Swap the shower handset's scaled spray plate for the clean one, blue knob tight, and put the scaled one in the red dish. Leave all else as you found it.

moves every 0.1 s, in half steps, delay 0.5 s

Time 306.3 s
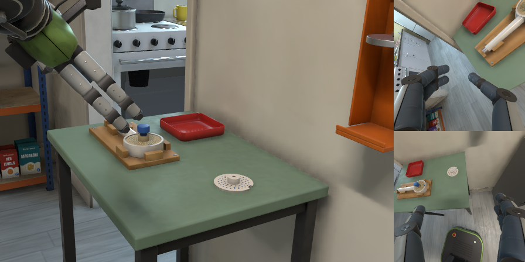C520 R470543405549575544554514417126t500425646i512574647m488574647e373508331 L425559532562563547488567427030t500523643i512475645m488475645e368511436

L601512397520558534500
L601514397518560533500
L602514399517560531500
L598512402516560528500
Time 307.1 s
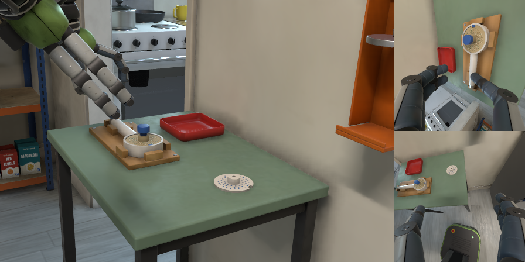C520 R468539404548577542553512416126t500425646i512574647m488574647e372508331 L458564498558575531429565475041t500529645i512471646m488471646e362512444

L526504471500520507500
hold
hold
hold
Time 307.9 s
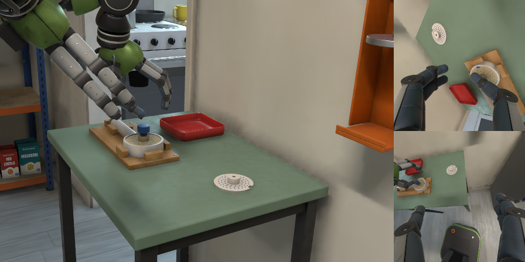C520 R469539403548577542553513416126t500425646i512574647m488574647e372508331 L480568476552585513415549519041t500529645i512471646m488471646e381512451

hold
R496498500
R494498499 L496498500
hold
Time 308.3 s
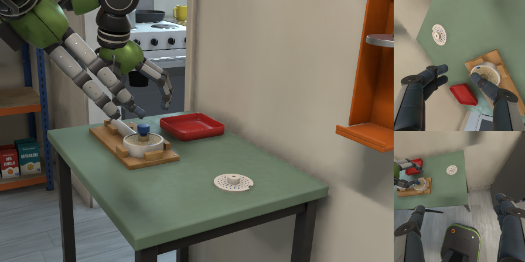C520 R468539404548577542553513416126t500425646i512574647m488574647e372508331 L480568476552585513415549520041t500529645i512471646m488471646e381512451

R497498498
hold
hold
hold
B497504500
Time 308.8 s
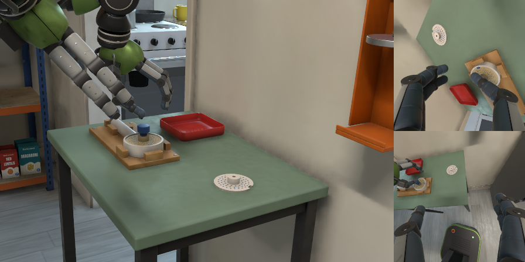C520 R468539404548577542553513416126t500425646i512574647m488574647e372507331 L480568476552585513415549520041t500529645i512471646m488471646e381512451

B489514500
B479527500
B472536500
B471537500
B476530500
B486516500
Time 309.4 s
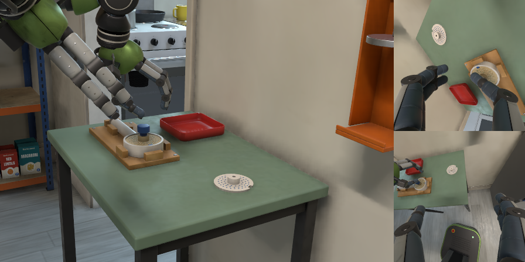C520 R468539404548577542553513416126t500425646i512574647m488574647e371507331 L480568477551585513415549520041t500529645i512471646m488471646e381512452

hold
hold
hold
hold
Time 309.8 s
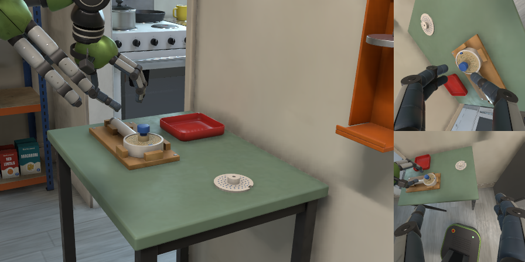C520 R452538416549576542553512416126t500425646i512574647m488574647e358507340 L464568489552585513415549519041t500529645i512471646m488471646e367512462

hold
hold
hold
hold
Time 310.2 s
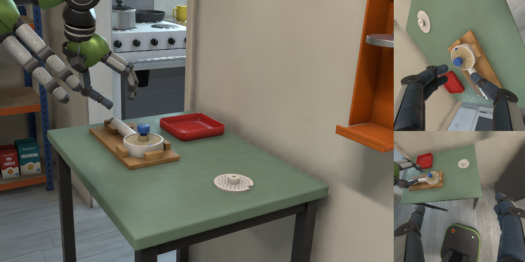C520 R450539416548577542553513416126t500425646i512574647m488574647e353507345 L463568489552585513415549520041t500529645i512471646m488471646e363512465

hold
hold
hold
hold
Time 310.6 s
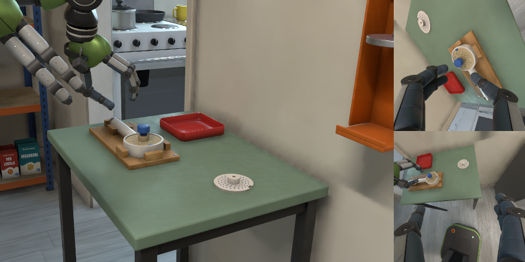C520 R450538417548577542553512416126t500425646i512574647m488574647e354507344 L462568490552585513415549519041t500529645i512471646m488471646e363512465

hold
L496498502501504503500
L503498502502508508500
L514496503507522520500
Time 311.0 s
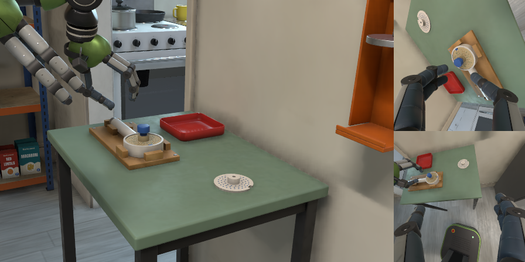C520 R451539417548577542553513416126t500425646i512574647m488574647e354507344 L462568490552585513415549520041t500529645i512471646m488471646e363512465

L522496506511534534500
L530496508512548544500
L533496510511556550500
L535498511508560551500
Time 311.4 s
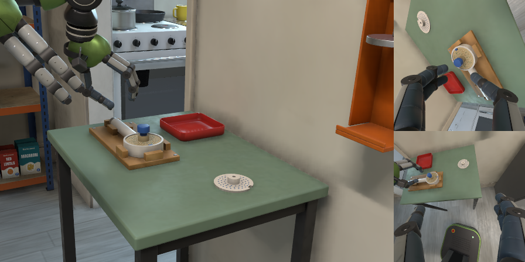C520 R450538417548577542553512416126t500425646i512574647m488574647e354507344 L462568490551585512415548520041t500529645i512471646m488471646e363512465

L535504511505562551500
L533522510503564548500
L528542507499564541500
L519558506499564530500
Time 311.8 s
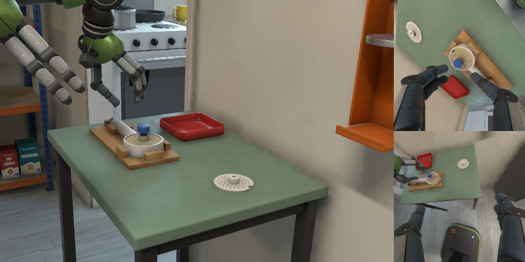C520 R450538417548577542553513416126t500425646i512574647m488574647e354507344 L466568491537593508414531540041t500529645i512471646m488471646e373511466

L511564504499560518500
L503560502500552507500
L500550500501542503500
L497534501501528498500
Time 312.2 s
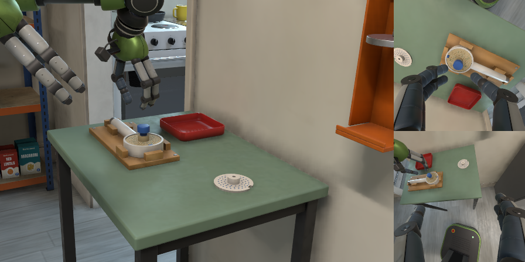C520 R450538417548577542553513416126t500425646i512574647m488574647e354507344 L471570492511599502428506569041t500529645i512471646m488471646e391505468

L498520499501516498500
hold
L498502499500504500500
hold
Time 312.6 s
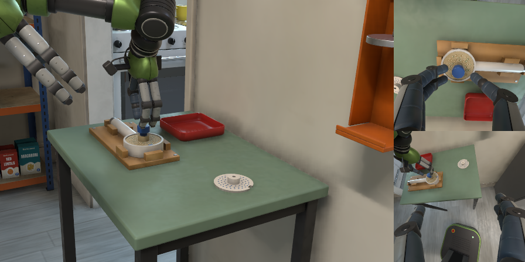C520 R450538417548577542553513416126t500425646i512574647m488574647e354507344 L473580493500600500454500589041t500529645i512471646m488471646e399502468

hold
hold
L498500499t500497500i500504500m500504500
L500500500t500489500i500512500m500512500
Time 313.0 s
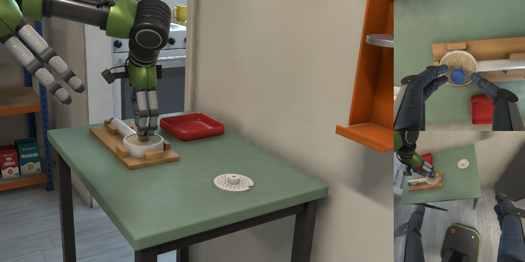C520 R450538417548577542553513416126t500425646i512574647m488574647e354507344 L473584493500600500464500593041t500529645i512471646m488471646e398502468

L502502501t500489500
Lt500489500i500512500m500512500
Lt500491497i500507498m500507498
Lt500480490i500515493m500516493
L499500502t500476487i500518491m500520491
L500500500500496500500t500478489m500519492
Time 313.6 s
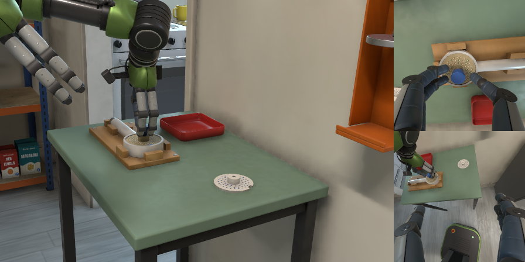C520 R450538417548577542553513416126t500425646i512574647m488574647e354507344 L473584493500600500464500593035t500526645i512474647m488474647e398502468

L500498500501478498500t500478489i500518493m500520492
L498498499501452498500
L498500499500418500500
L498500499500390500500
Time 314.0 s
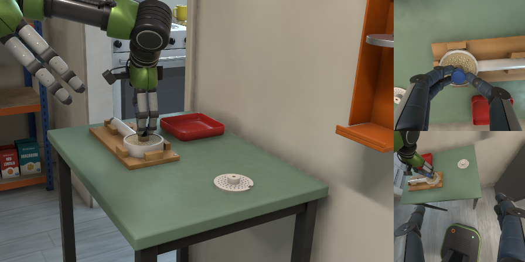C520 R450538417548577542553513416126t500425646i512574647m488574647e354507344 L474585493500600500464500593018t500518645i512483646m488482646e398502468

L498500499500372500500t500474486i500521491m500523490
L497500498500362500500t500471483i500524489m500526488
L498498499499360502500t500468480i500526487m500528486
L498498499499360502500
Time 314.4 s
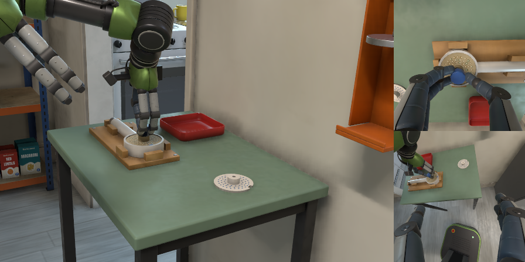C520 R450538417548577542553513416126t500425646i512574647m488574647e354507344 L474585493500600500455500589017t500517644i512483645m488482646e400501468

L498496499499360502500t500468481
L498496499499360502500
L498496499498358499500
L497496501498358499500
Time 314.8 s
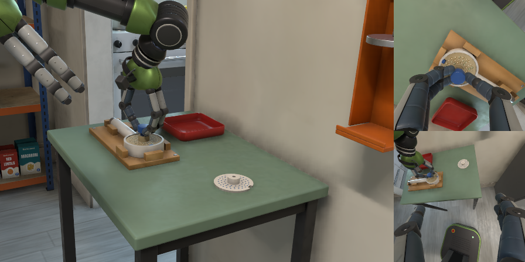C520 R450538417548577542553513416126t500425646i512574647m488574647e354507344 L474585493501600500410501543016t500517643i512484645m488483646e412493473

L497498501498360499500
L498498499498360499500
L498498499498360499500
L498498499497358498500
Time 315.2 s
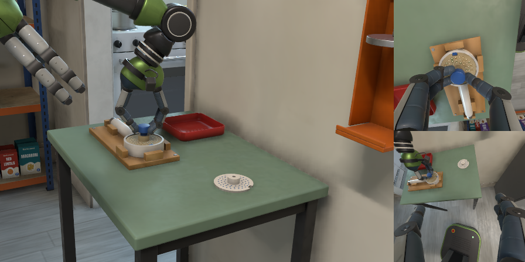C520 R450538417548577542553513416126t500425646i512574647m488574647e354507344 L474585492501600501406501466016t500516643i512484645m488483646e416488479

L498498499497358498500
L498498499499358497500
L497496501499360497500
L497496501499360497500
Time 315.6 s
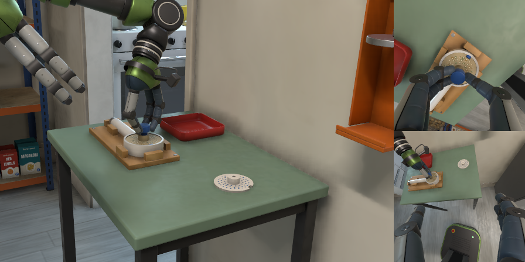C520 R450538417548577542553513416126t500425646i512574647m488574647e354507344 L474585493500600501458501409016t500516643i512484645m488483646e406495481

L499496502500360496500
L499498502500362496500t500476487i500520491m500522490
L500498500500382496500t500491497i500507498m500508498
L500498500500410496500t500501500i500499500m500499500
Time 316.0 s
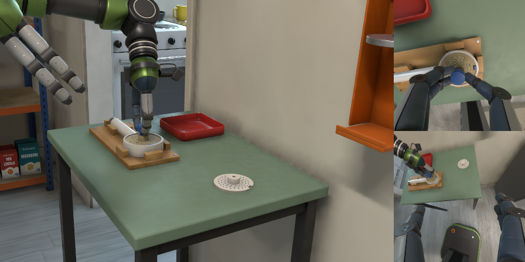C520 R450538417548577542553513416126t500425646i512574647m488574647e354507344 L474585493499600501536501407016t500516643i512484645m488483646e391504478

L501496498500464496500t500502500i500498500m500498500
L498498499501518498500t500503500i500497500m500497500
L498498499501570498500t500503500i500496500m500496500
L498498499500606500500t500506501i500493500m500494500
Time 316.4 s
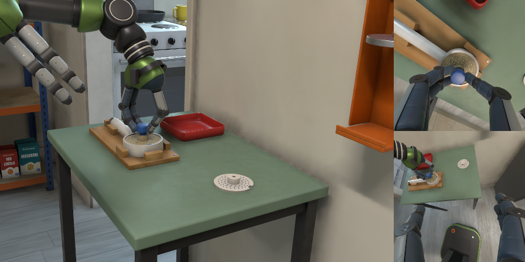C520 R450538417548577542553513416126t500425646i512574647m488574647e354507344 L474585493498600500592502460016t500517643i512484645m488483646e379509472

L498498499500628500500t500508501
L499498497498638499500t500506501i500495500
L499498497498640499500t500503501i500498501
L499496497498642499500i500499501
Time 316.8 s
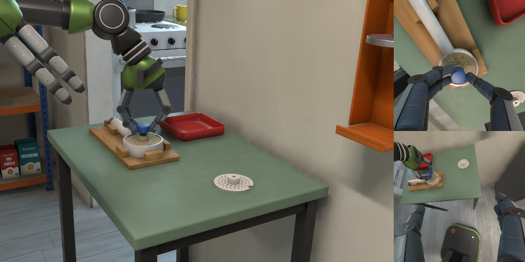C520 R450538417548577542553513416126t500425646i512574647m488574647e354507344 L474584493500600500600500490022t500520644i512481646m488480646e376510470

L498496499498642499500
L497496498498642499500m500499500
L497496498499642502500
L497496498499642502500
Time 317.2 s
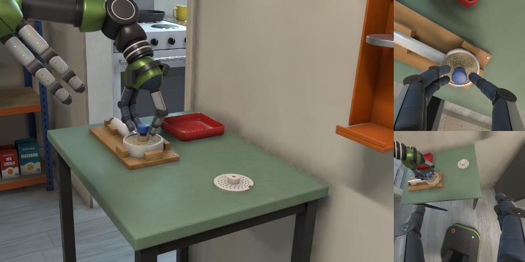C520 R450538417548577542553513416126t500425646i512574647m488574647e354507344 L474585493499600501573501432035t500527645i512475646m488475646e383507474

L497496498499642502500
L497496498499640502500
L496496500501640503500
L496496500501642503500
